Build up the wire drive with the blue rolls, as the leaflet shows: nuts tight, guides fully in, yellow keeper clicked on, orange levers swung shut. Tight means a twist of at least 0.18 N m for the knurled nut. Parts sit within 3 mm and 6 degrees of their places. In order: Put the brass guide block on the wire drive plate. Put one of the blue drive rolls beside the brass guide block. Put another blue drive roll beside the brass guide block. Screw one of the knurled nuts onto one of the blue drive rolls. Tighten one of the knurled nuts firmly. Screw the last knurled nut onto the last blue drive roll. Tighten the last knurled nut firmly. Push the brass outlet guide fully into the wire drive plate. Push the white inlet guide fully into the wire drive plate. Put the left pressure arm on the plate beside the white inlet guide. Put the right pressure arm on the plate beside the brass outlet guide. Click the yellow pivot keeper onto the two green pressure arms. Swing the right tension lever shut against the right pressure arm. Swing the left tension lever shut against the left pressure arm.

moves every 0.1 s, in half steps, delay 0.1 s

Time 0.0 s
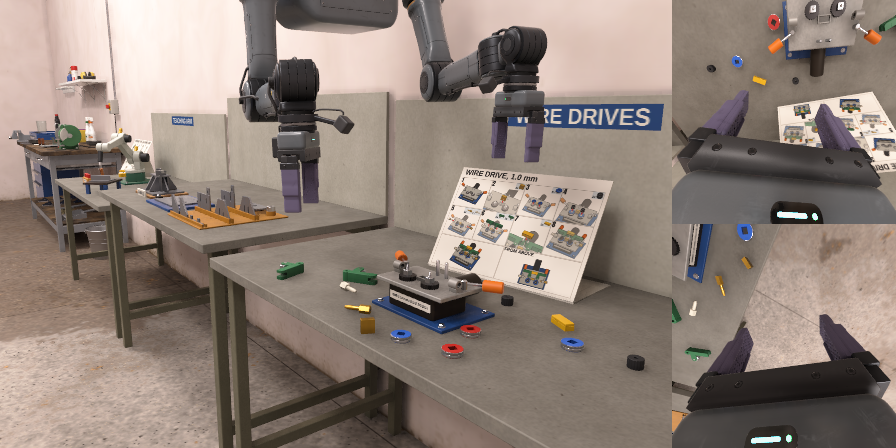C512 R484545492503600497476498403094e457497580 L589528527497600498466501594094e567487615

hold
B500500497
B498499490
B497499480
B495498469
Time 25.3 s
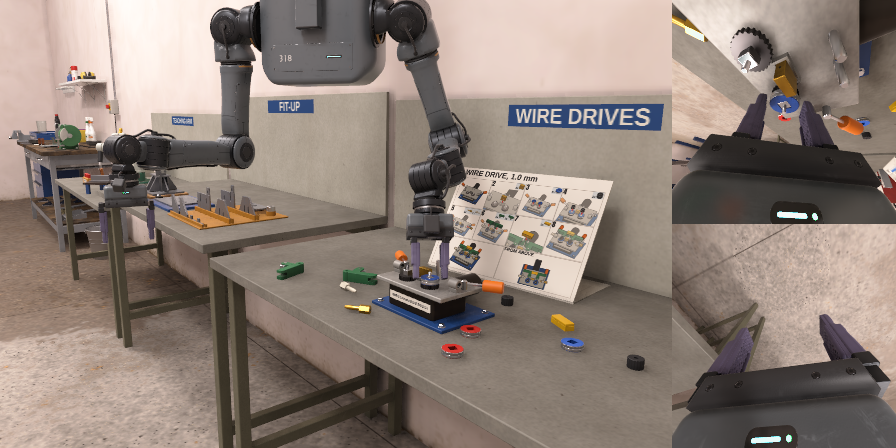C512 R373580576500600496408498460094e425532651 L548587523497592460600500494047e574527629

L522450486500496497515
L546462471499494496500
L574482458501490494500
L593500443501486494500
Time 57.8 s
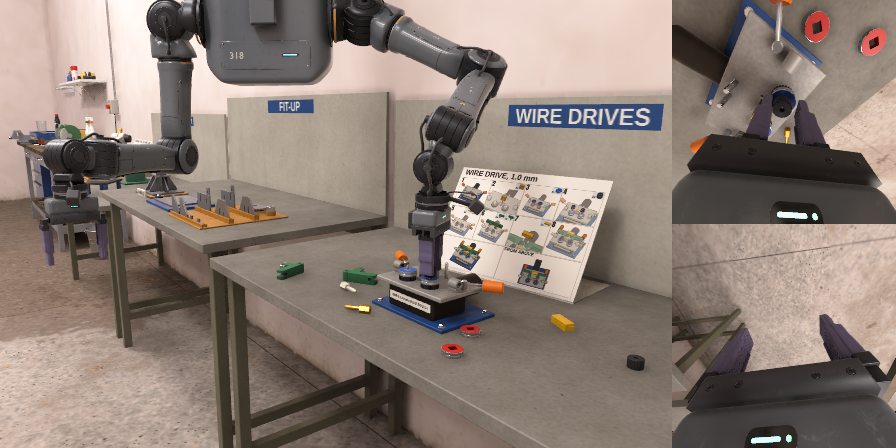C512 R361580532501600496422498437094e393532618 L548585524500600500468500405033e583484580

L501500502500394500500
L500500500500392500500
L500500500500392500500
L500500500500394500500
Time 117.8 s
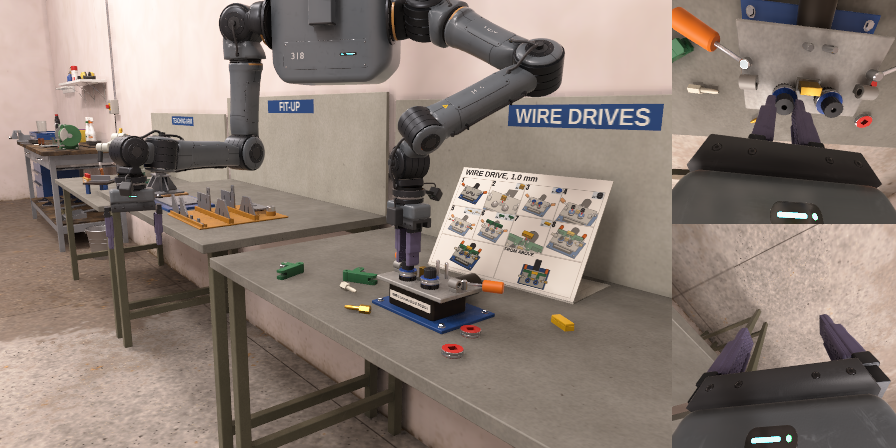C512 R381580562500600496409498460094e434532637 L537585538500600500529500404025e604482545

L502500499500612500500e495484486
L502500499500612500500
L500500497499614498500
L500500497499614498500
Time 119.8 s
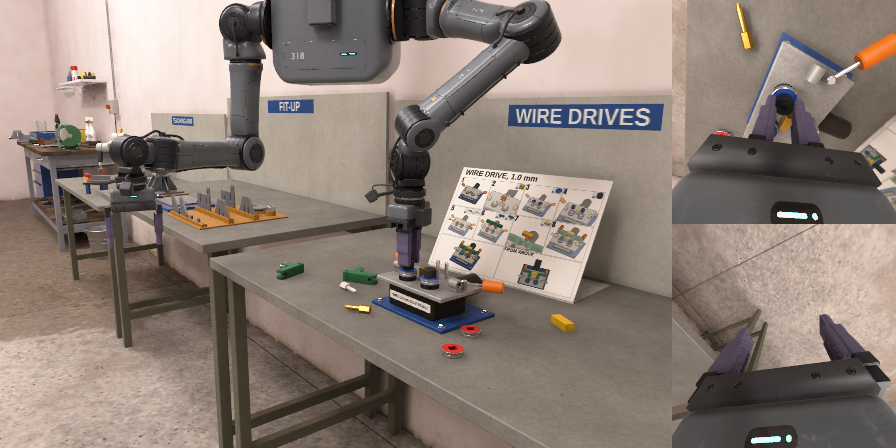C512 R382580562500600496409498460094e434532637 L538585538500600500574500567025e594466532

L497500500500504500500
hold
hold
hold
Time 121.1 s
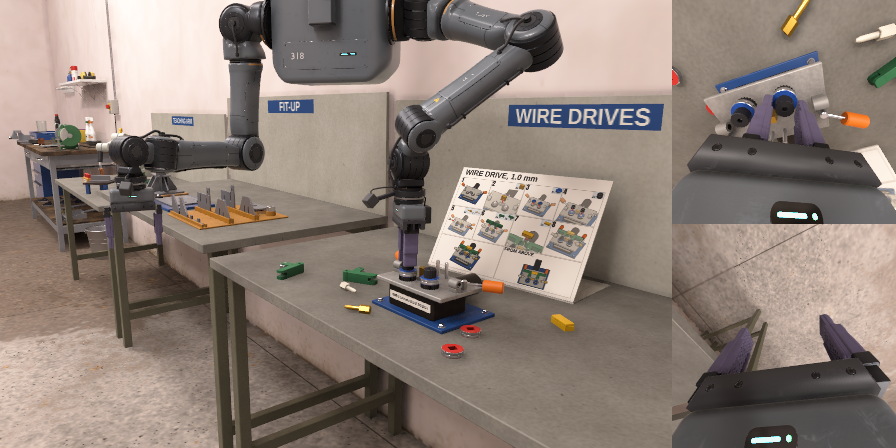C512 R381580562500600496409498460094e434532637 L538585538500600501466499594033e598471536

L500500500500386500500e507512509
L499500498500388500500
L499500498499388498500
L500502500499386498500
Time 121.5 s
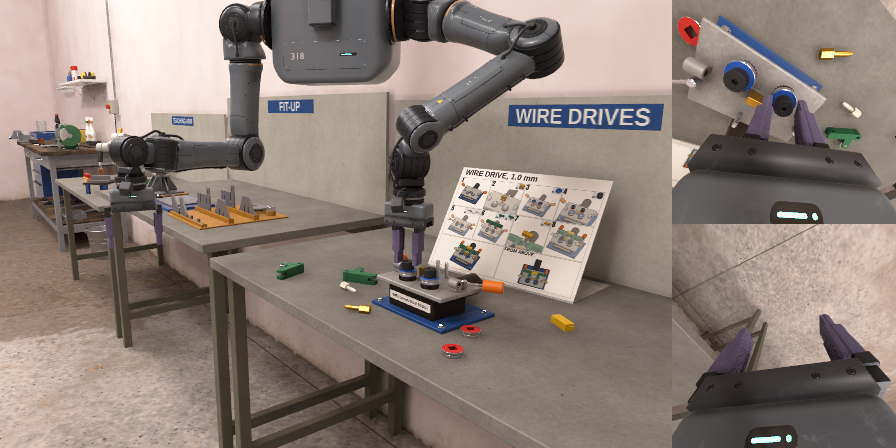C512 R381580562500600496409498460094e434532637 L537585538500600500406500535033e600474539

L500502500500386500500
L500500500500388500500e507510509
L501500502500388500500
L500500500500386500500
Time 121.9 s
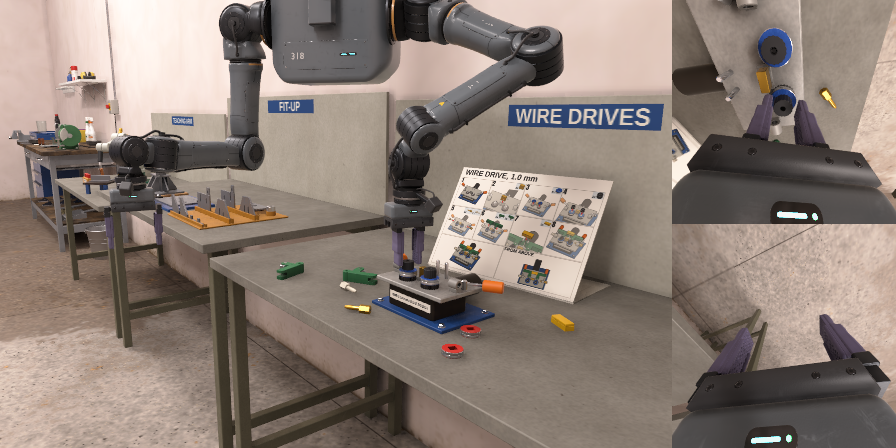C512 R381580562500600496409498460094e434532637 L537585538500600500413500451033e602478541

L500500500500386500500
L500500500500386500500e503510508
L500500500500386500500
L500498500500388500500
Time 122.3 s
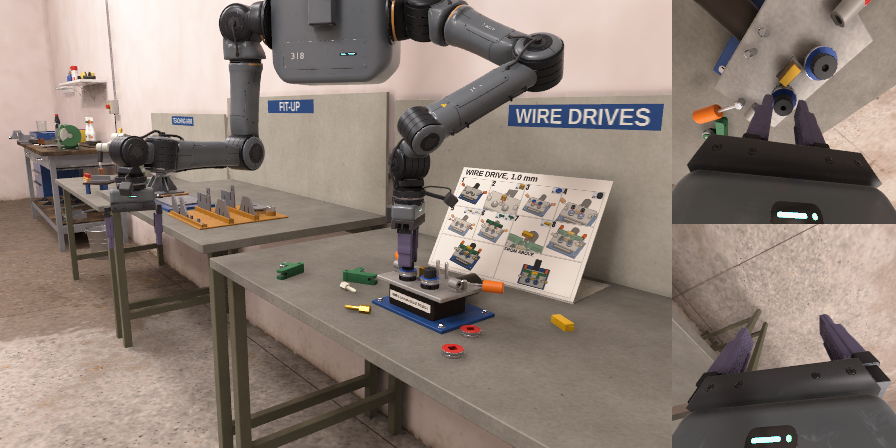C512 R381580562500600496409498460094e434532637 L538585538500600500481500402033e603480544

L501500502500388500500
L500500500500386500500e503510508
L500500500500386500500
L500500500500388500500
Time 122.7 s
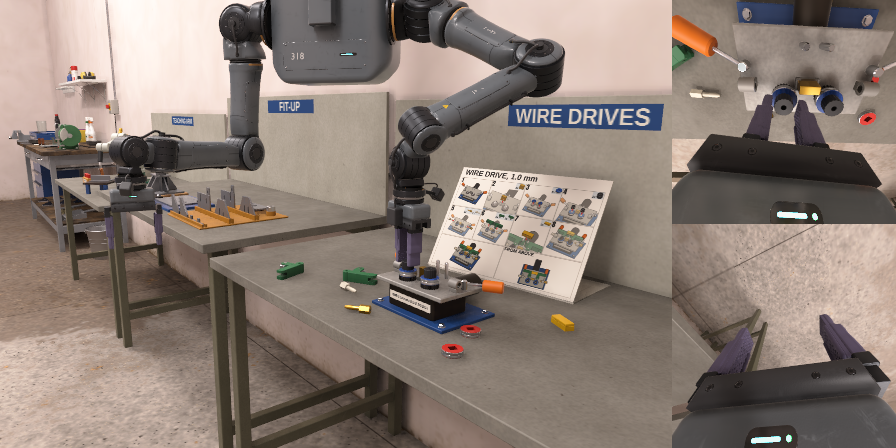C512 R381580562500600496409498460094e434532637 L538584538500600500563500422033e604483546

L500500500500388500500
L500500500500386500500e501508507
L500500500500394500481
L499500498500434500500
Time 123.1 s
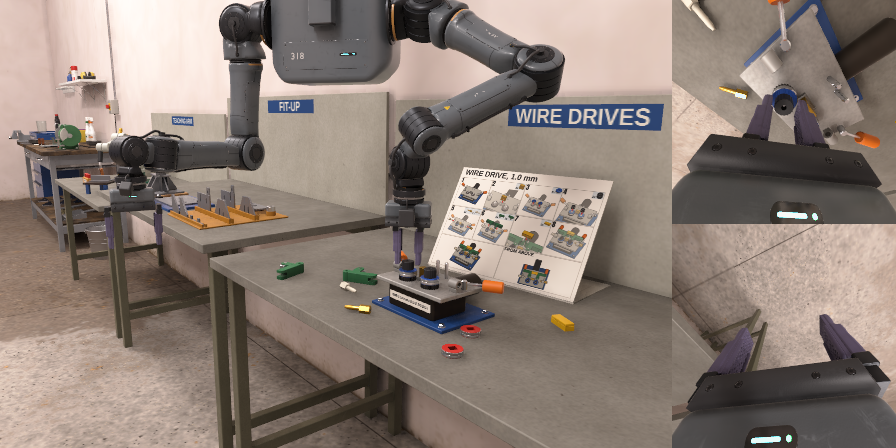C512 R381580562500600496409498460094e434532637 L538584538500600500600500496033e605485548

L498500501500476500500
L498500501500494500500
hold
hold
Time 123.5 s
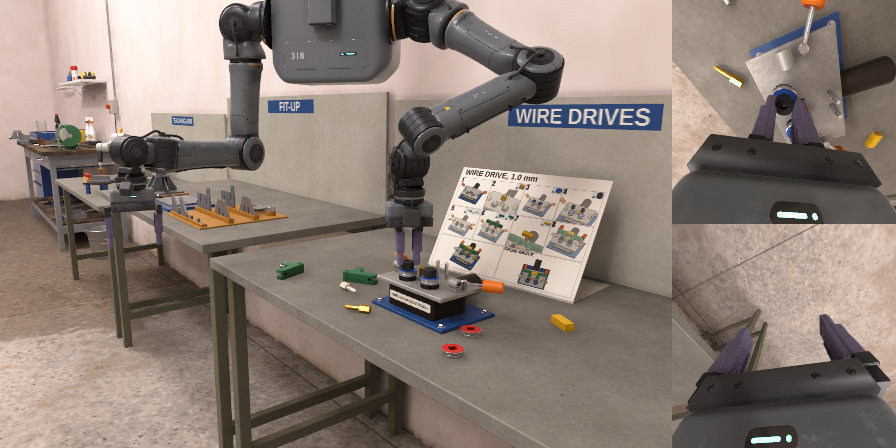C512 R382580562500600496409498460094e434532637 L538585538501600500600499507024e604486548

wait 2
L499500498500548500500
L499500498500598500500
L499500498500612500500
L499500498500612500500e497484487
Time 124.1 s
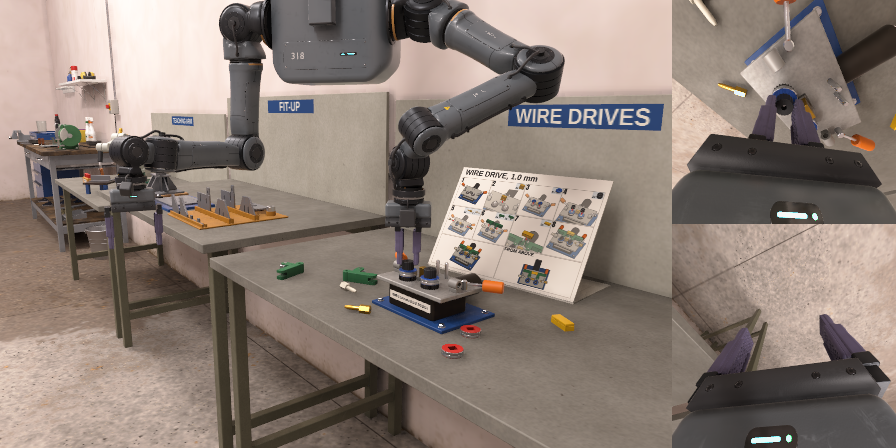C512 R382580562500600496409498460094e434532637 L538585538501600500592499461024e604485547

L499500498500614500500
L499500498500614500500
L499500498500614500500
L499500498500614500500e496486488
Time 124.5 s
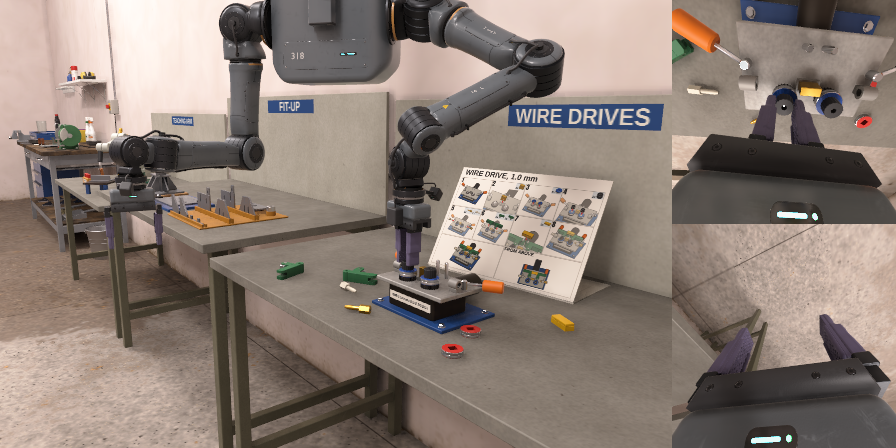C512 R382580562500600496409498460094e434532637 L538585538500600500529500404024e604482545

L499500498500612500500
L500500497500612500500
L500500497500614500500e493484488
L500500497500614500500
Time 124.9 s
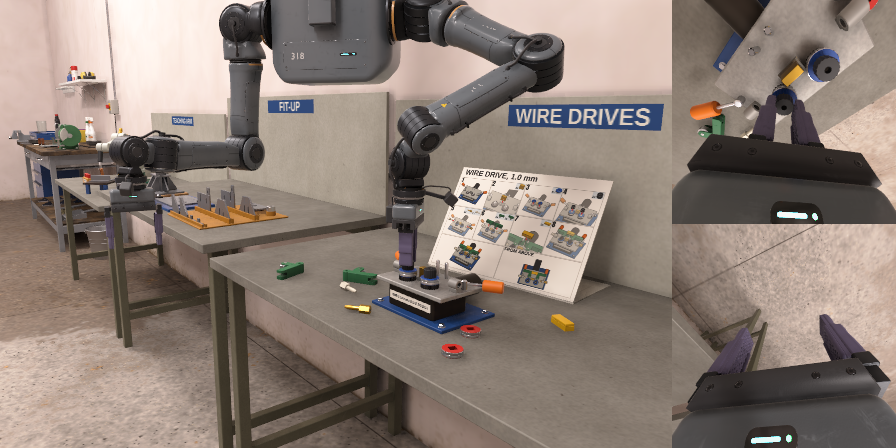C512 R381580562500600496409498460094e434532637 L538585538500600500446500416024e603479542

L500500497500614500500
L499500496500612500500
L499500496500612500500
L499500496499614498500e491484485
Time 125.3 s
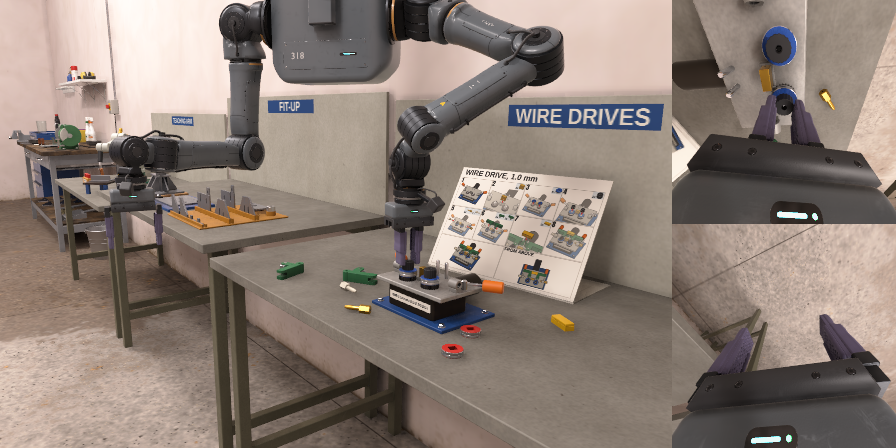C512 R382580562500600496409498460094e434532637 L538585538500600501401500487024e601476540

L498500497497614500500
L498500497498612501500
L498500497500614500500e489484486
L498500497500614500500
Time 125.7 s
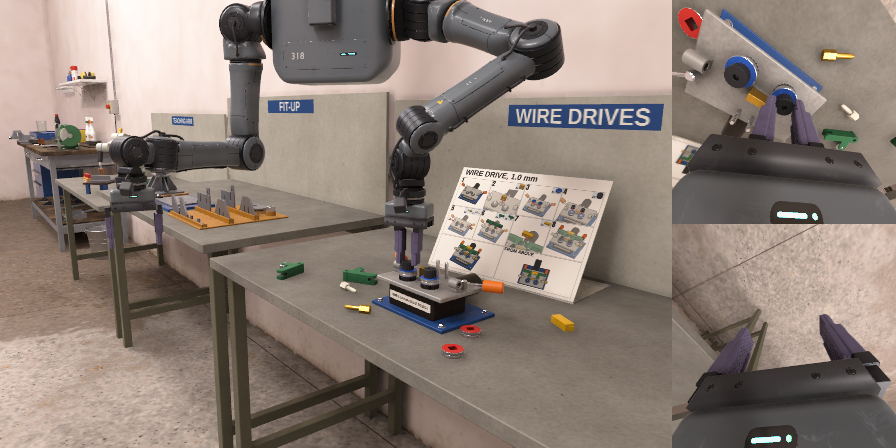C512 R382580562500600496409498460094e434532637 L538585538500600500426500567024e599473537

L498500497500612500500
L498500497498612501500e487482487
L498500497498614501500
L496500498500614500500
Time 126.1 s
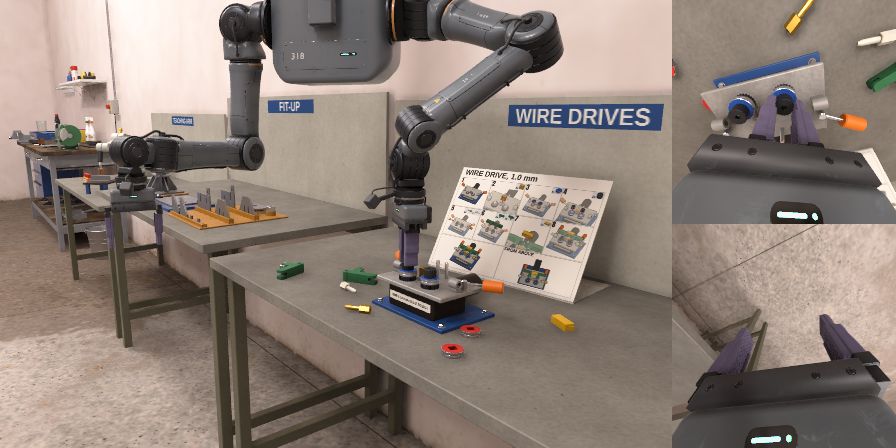C512 R382580562500600496409498460094e434532637 L538585538500600500504500600024e597469534

L496500498500612500500
L496500498500606500514
L497500500500566500509
L497500500501524502500
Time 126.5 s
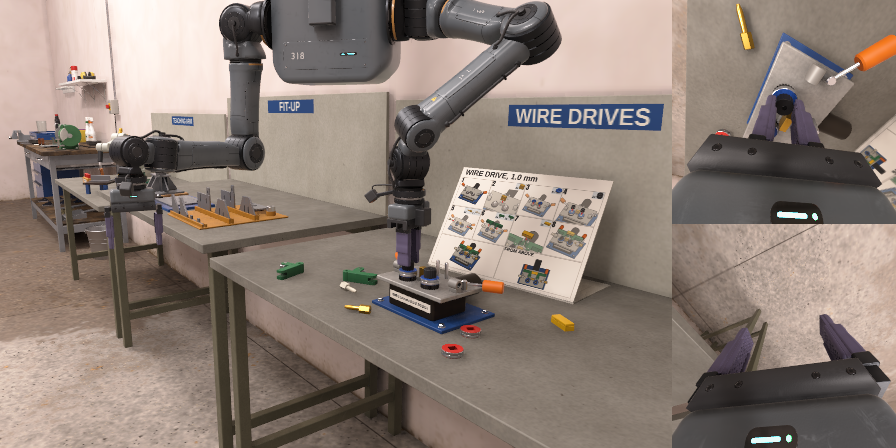C512 R382580562500600496409498460094e434532637 L538585538501600500574500567024e594466532

L499500498500506500500
hold
hold
hold
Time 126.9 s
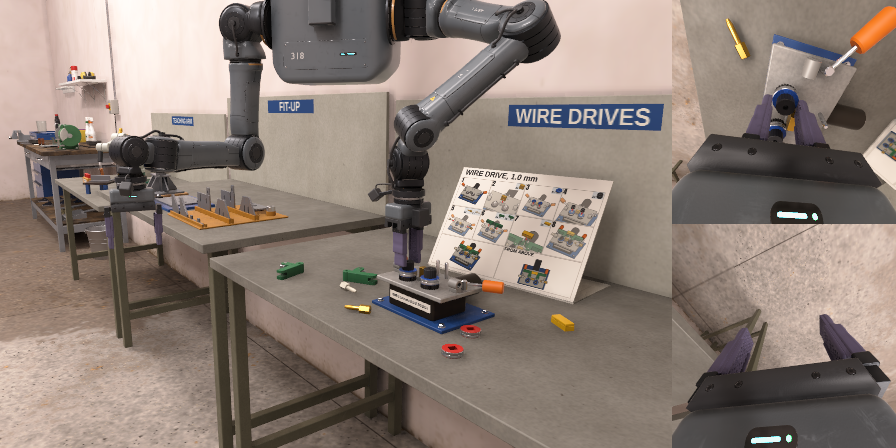C512 R381580562500600496409498460094e434532637 L538585538500600500578500563033e594466532

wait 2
L501500502501452502500e506504505
L501500502501402502500
L500500500500386500500
L499500498500388500500
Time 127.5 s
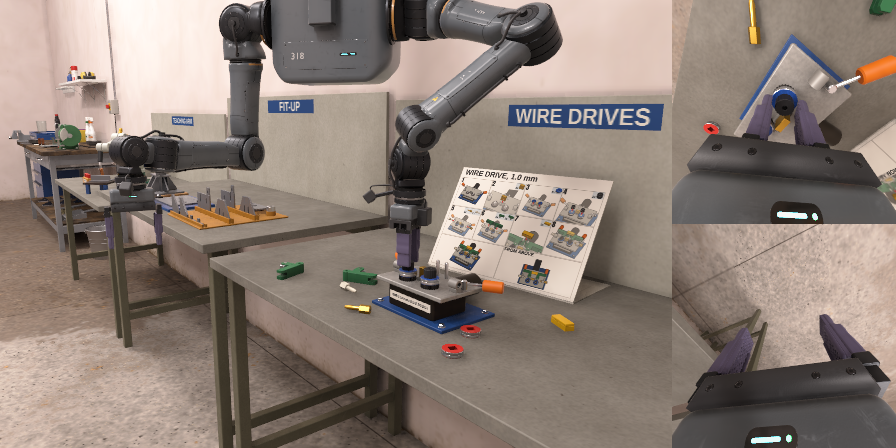C512 R382580562500600496409498460094e434532637 L538585538500600500530500595033e596469534

L500500500500388500500
L500500500500386500500e507514509
L500500500500386500500
L499500498500386500500
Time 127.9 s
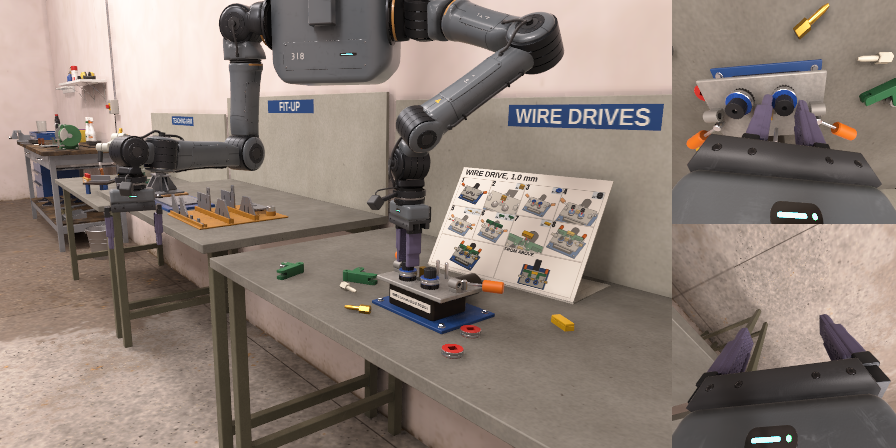C512 R381580562500600496409498460094e434532637 L538585538500600500446500584033e599472537

L501500502500386500500
L500500500500386500500e506512511
L500500500500386500500
L499500498500386500500
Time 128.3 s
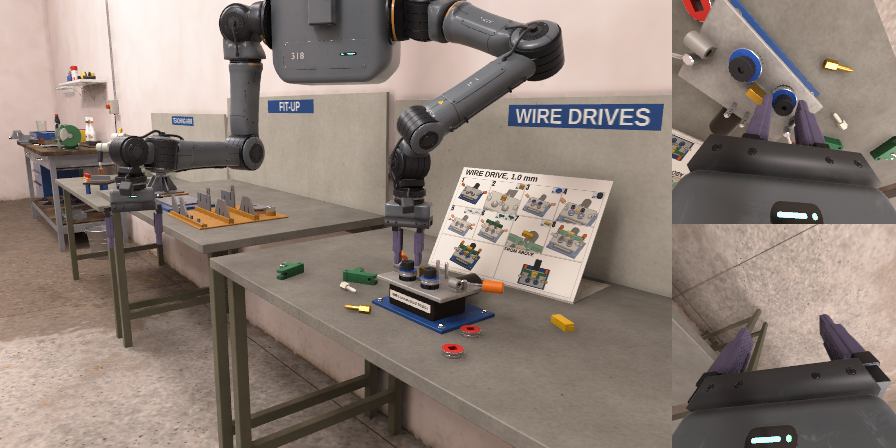C512 R381580562500600496409498460094e434532637 L537585538500600500401500513033e601475540

L501502502500386500500
L500500500500386500500e503512508
L500500500500386500500
L499500498500386500500
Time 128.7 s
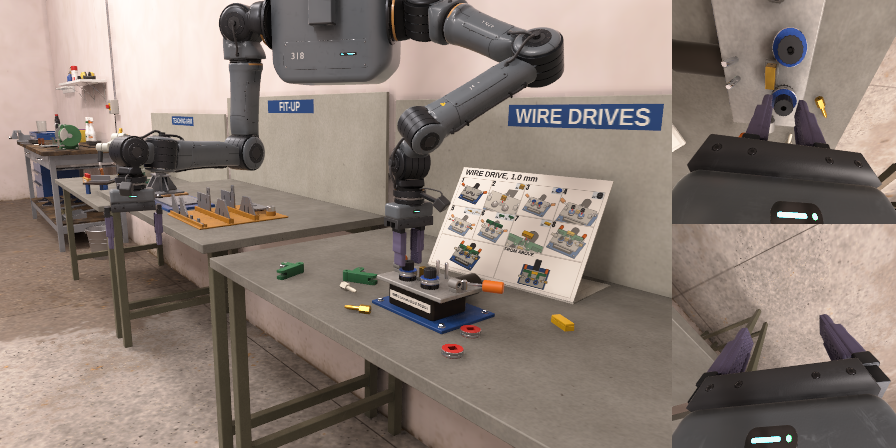C512 R381580562500600496409498460094e434532637 L538585538500600500427499432033e602478542

L501500502500386500500
L500500500500386500500e503510508
L500500500500386500500
L499500498500388500500
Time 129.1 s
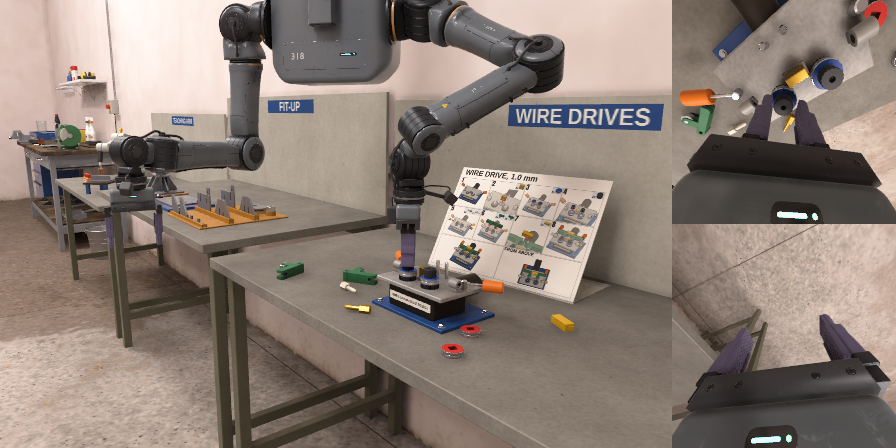C512 R381580562500600496409498460094e434532637 L538585538500600499505499400033e603481544

L500500500500388500500
L498500501500386500500
L501500502501386502500e502508509
L500500500501394502480
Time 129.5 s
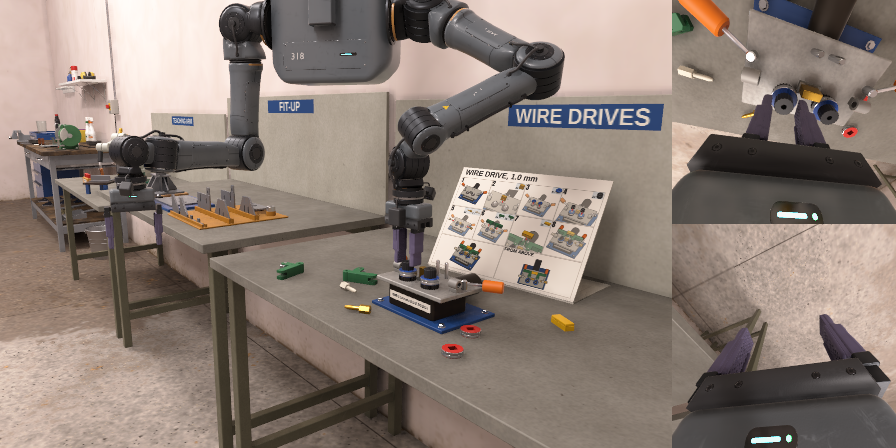C512 R381580562500600496409498460094e434532637 L538585538500600500580500440033e604484547

L500500500500432500500
L498500501500474500500
hold
hold
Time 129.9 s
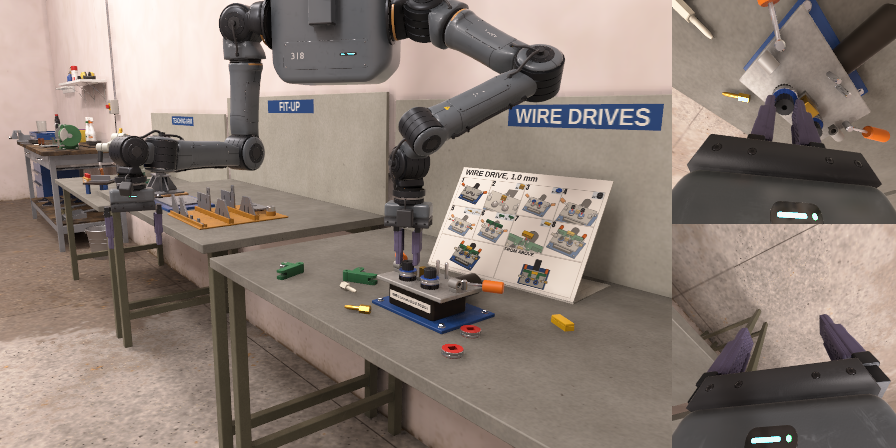C512 R382580562500600496409498460094e434532637 L538585538500600500594500467024e604485547

hold
hold
L500500500500548500500
L500500500500596500500
L500500500500612500500e496486488
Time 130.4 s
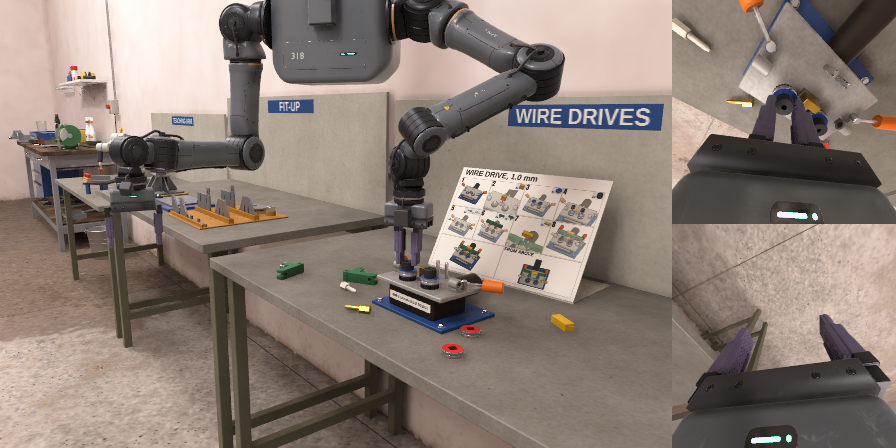C512 R381580562500600496409498460094e434532637 L538585538500600500577500436024e604484547

L500500500500614500500
L499500498500614500500
L499500498500614500500
L499500498500612500500e495484486
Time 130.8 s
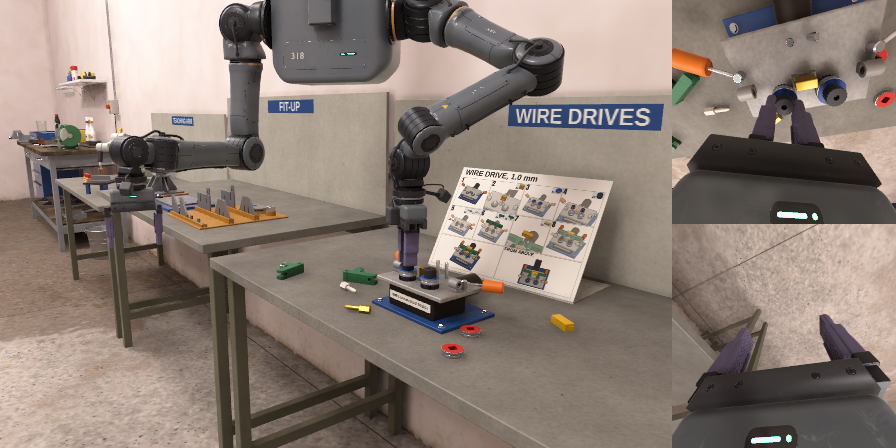C512 R381580562500600496409498460094e434532637 L538585538500600500500500400024e603481545

L500500497500612500500
L500500497500614500500
L500500497500614500500
L500500497500612500500e492484486
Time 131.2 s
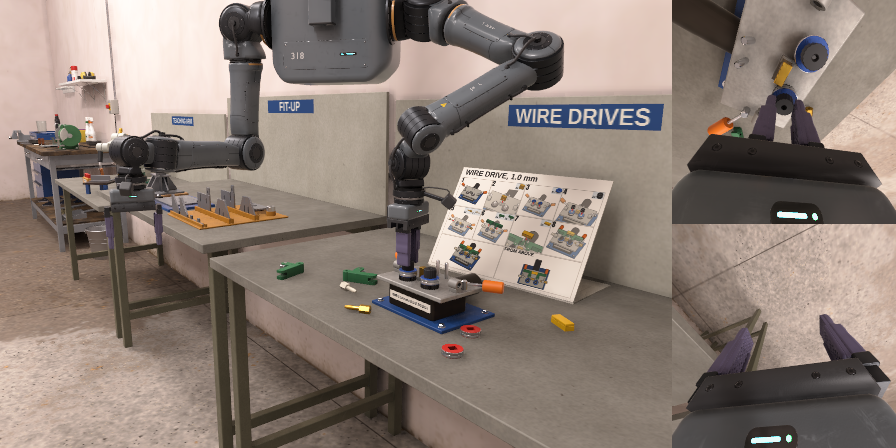C512 R381580562500600496409498460094e434532637 L538585538500600500424500435024e602478542

L499500496500614500500
L499500496500614500500
L499500496497612500500
L499500496498612501500
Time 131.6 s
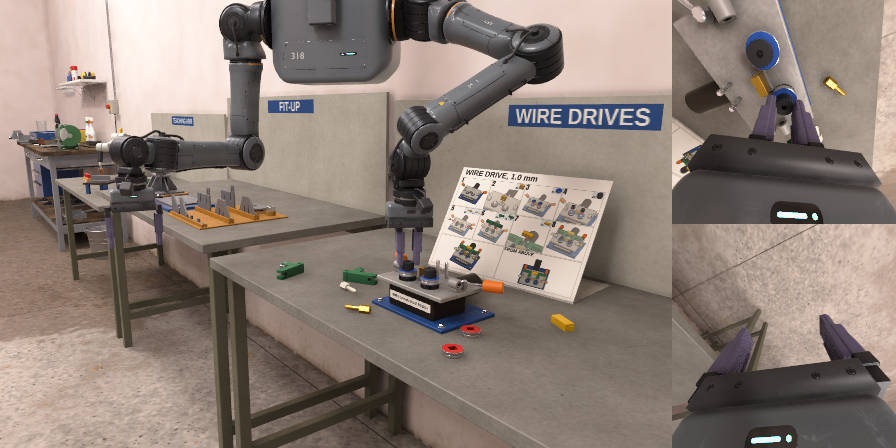C512 R382580562500600496409498460094e434532637 L538585538500600500401500517024e601475540

L498500497500614500500e491482485
L498500497498614501500
L498500497498612501500
L498500497500612500500
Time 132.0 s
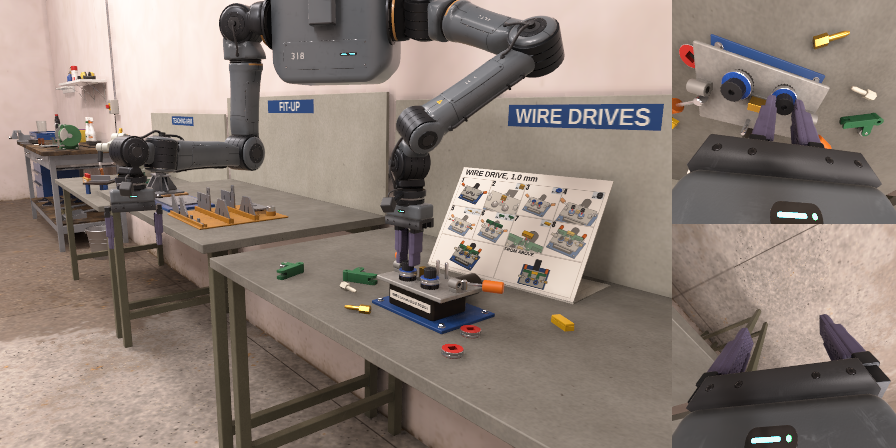C512 R382580562500600496409498460094e434532637 L538585538500600500448500586024e599472537

L498500497500612500500e485482484
L499500498498600501500
L502500499500588500500
L500500497500582500500
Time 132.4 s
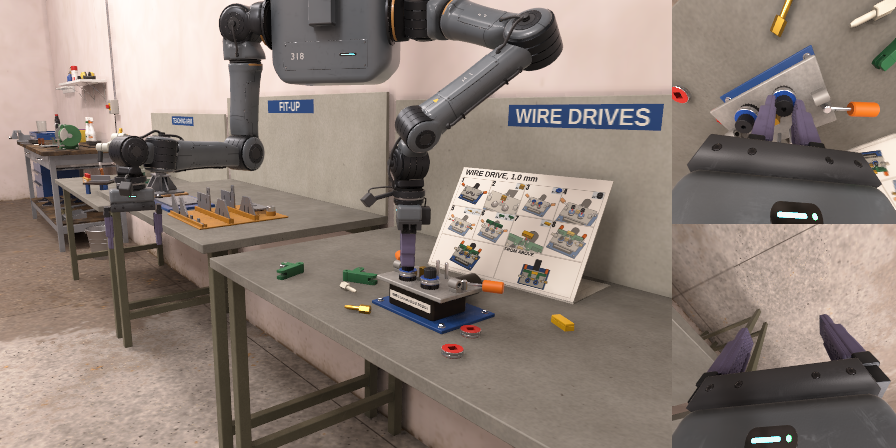C512 R381580562500600496409498460094e434532637 L538585538500600501522500598025e596469534

L500500497500580500500
L500498497500580500500
L500498497498574501500e487484490
L499500498498546501500
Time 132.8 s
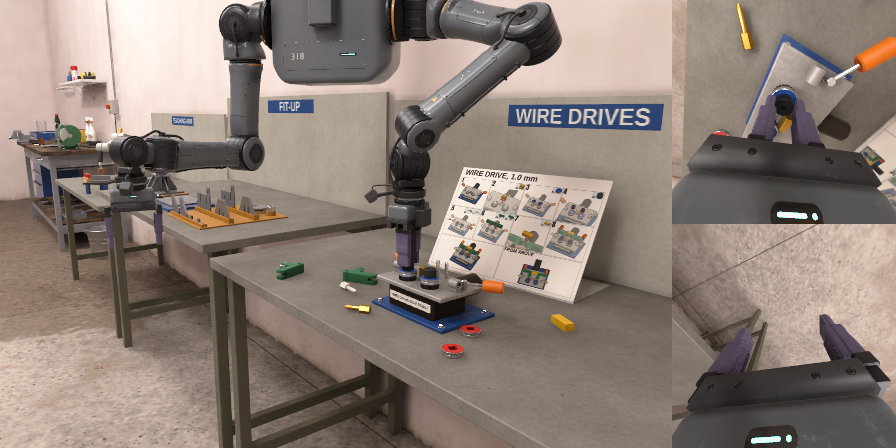C512 R381580562500600496409498460094e434532637 L538585538500600500572500569025e594466532

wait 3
L499500498500502500515
L499500498500502500509
hold
hold
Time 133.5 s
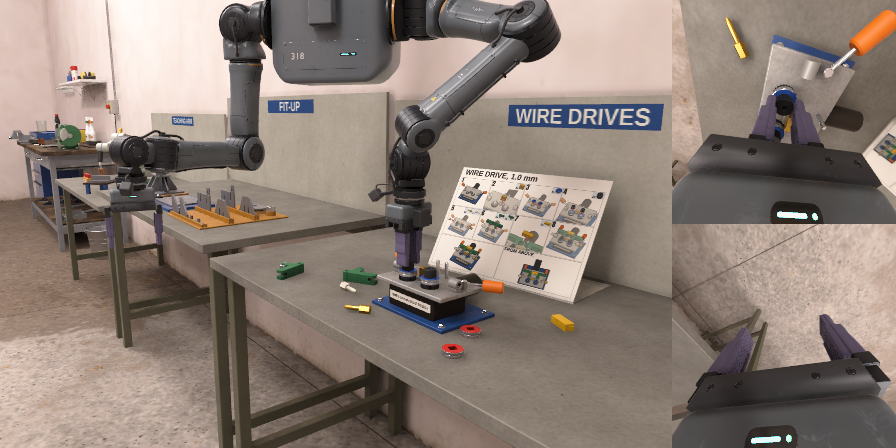C512 R382580562500600496409498460094e434532637 L538585538500600500576500565024e594466532

hold
hold
L500494500500498500500
L500484500500496500500
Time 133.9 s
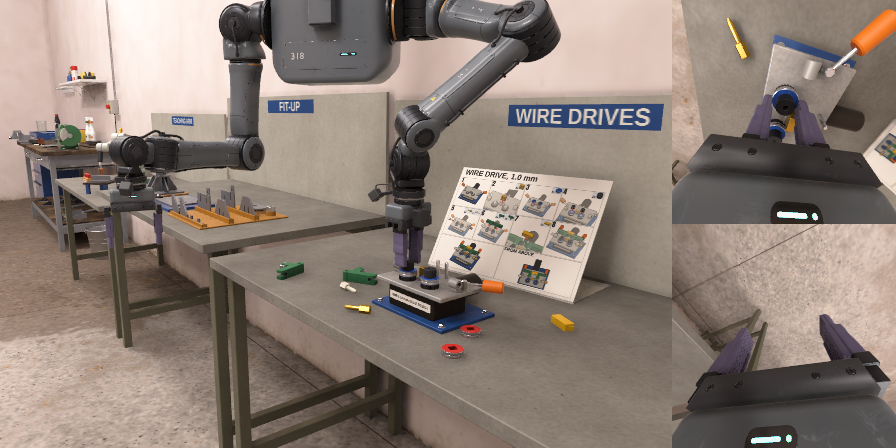C512 R381580562500600496409498460094e434532637 L538585538500600500577500564033e594465532

L497476500500488500509
L494474499500476500500
L492478499500462500500
L489488499500450500500
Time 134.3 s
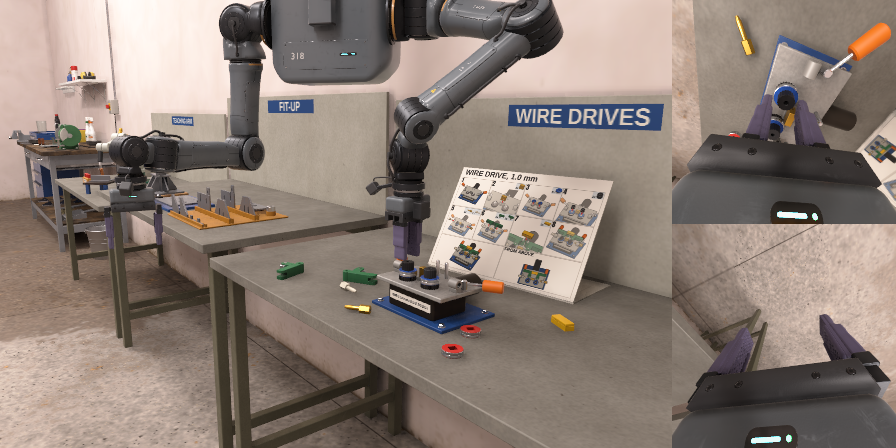C512 R381580562500600496409498460094e434532637 L537580538500600500567500574033e595464532

L488494497500442500500
L488496497502440499500
L488496497500442500500
L488496497500442500500
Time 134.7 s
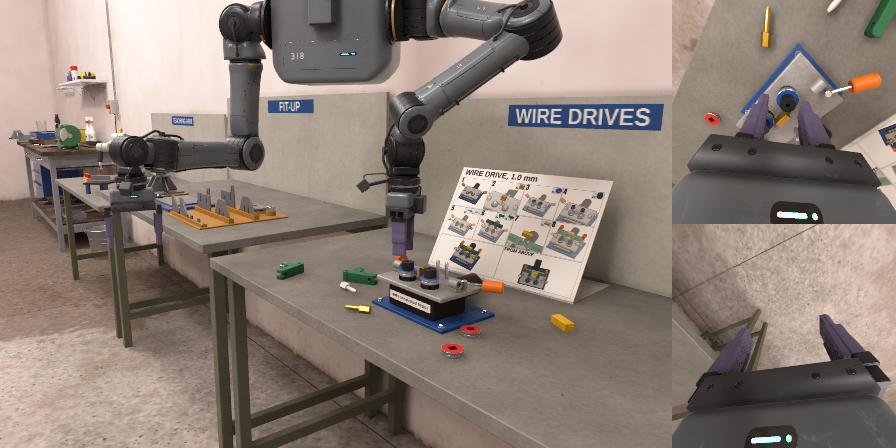C512 R381580562500600496409498460094e434532637 L534578537500600500529500596042e595466532

L488496497500440500500
L488498497500440500500e489504496
L488500497500442500500e488508497
L488500497500442500500e492510499
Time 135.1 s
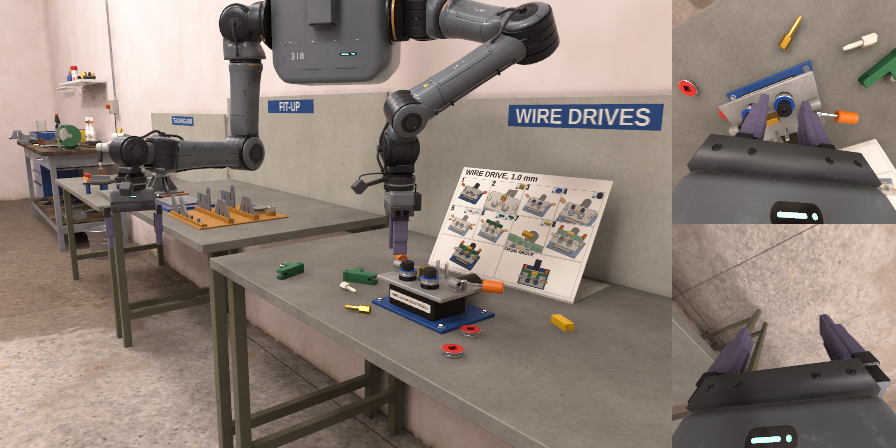C512 R381580562500600496409498460094e434532637 L531577536500600500483500599042e593467532

L488500497500440500500
L488500497500440500500
L486502498500442500500
L488504497500442500500
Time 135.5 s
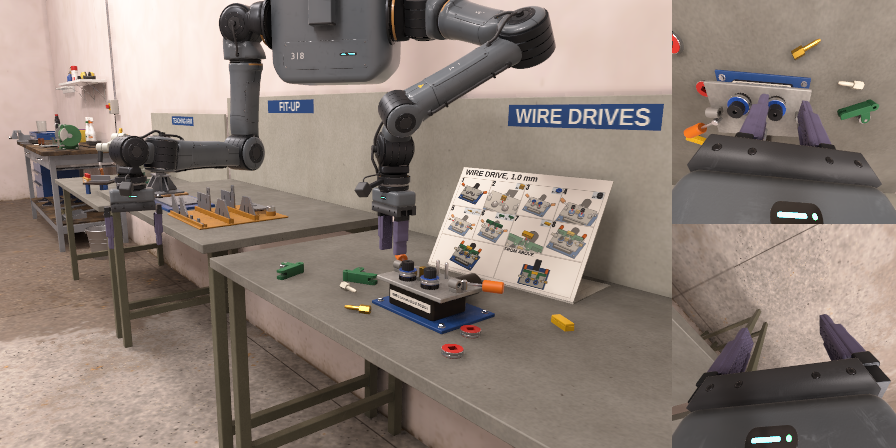C512 R381580562500600496409498460094e434532637 L528577536500600500441500581042e592470532

L486502495500440500500
L488504497500440500500
L488506497500442500500
L488506497500442500500
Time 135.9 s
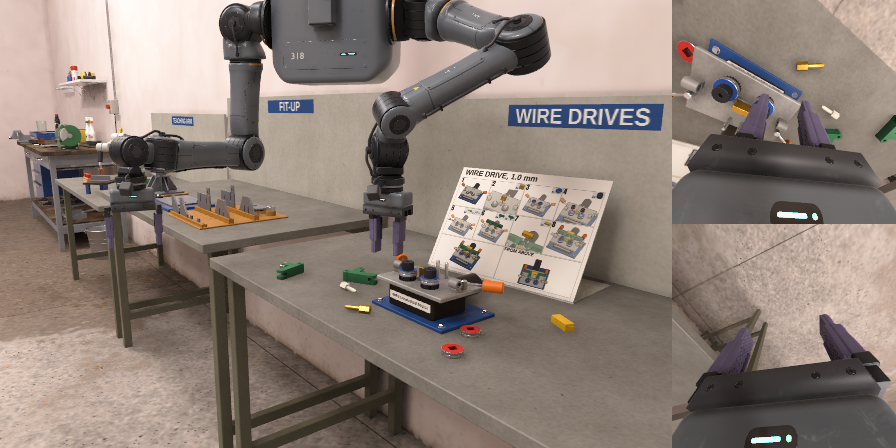C512 R381580562500600496409498460094e434532637 L526578535500600500412500547042e590473532

L488506497500442500500
L486506498500440500500e488508497
L488506497500440500500e486510498
L488506494500442500500
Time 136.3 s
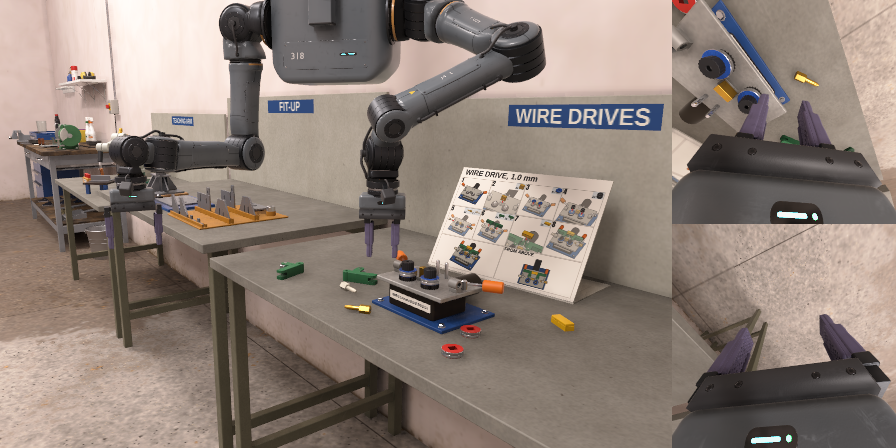C512 R381580562500600496409498460094e434532637 L523580535500600500400500503042e588476532

L488508497500442500500
L486510498500440500500
L488512497500440500500
L489512499500442500500
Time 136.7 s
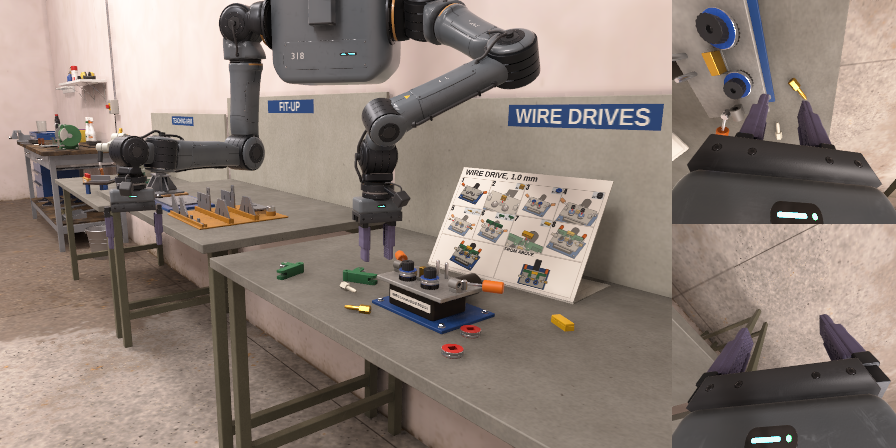C512 R381580562500600496409498460094e434532637 L520582534500600500409500458042e586480533

L488512497500442500500
L486512498500442500500
L488516497500444500500
L489520496500448500500e487514503
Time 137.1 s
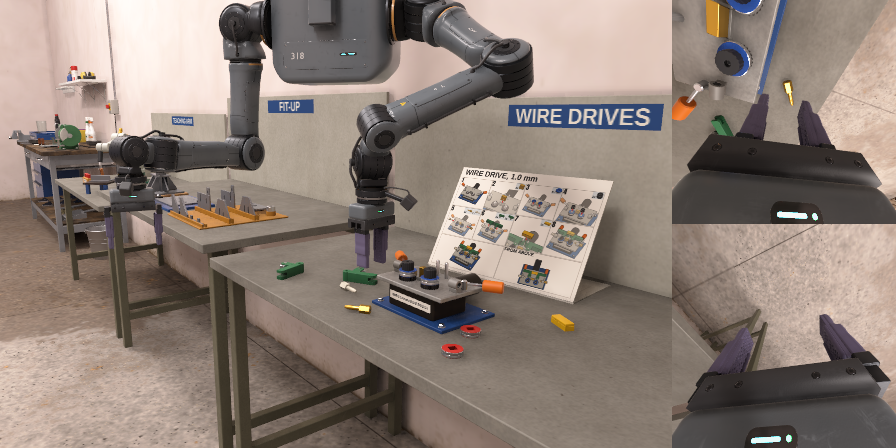C512 R381580562500600496409498460094e434532637 L517585533500600500436500423042e584485535

L493530498500460500500
L494544499500474500500
L498552501500486500500
L498548501
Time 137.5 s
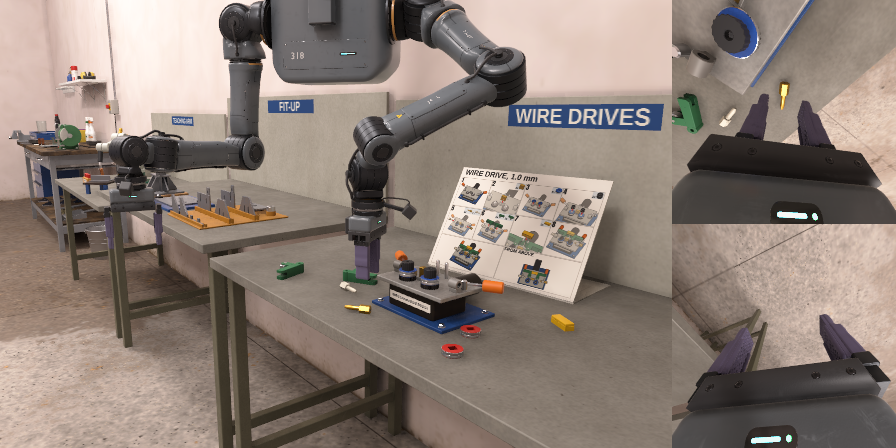C512 R381580562500600496409498460094e434532637 L515593533500600500459500409042e581490536

L499538498
L500526500
L500514500
L500508500
